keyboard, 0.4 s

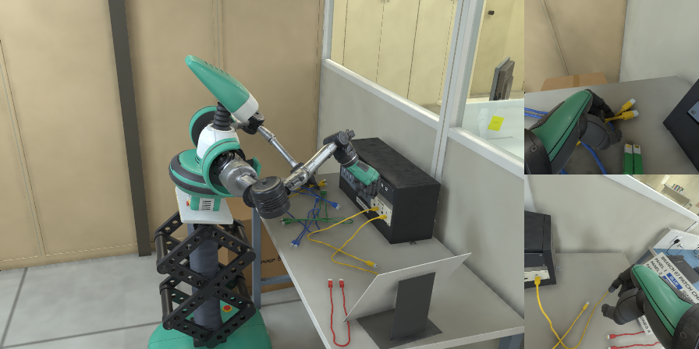R 351 728 1463, 9 98 19, 90 1 -45, 14, tips 15 26 124, 15 68 126, 6 44 74, -10 40 66, -21 39 59. L 256 1001 2103, 58 78 21, 31 3 -95, 15, tips 15 -25 125, 15 -68 126, 7 -43 74, -10 -40 66, -21 -39 60. Base. Camera 1776, 0 41 91, 100 0 0

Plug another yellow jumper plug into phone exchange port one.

L> d5 s15
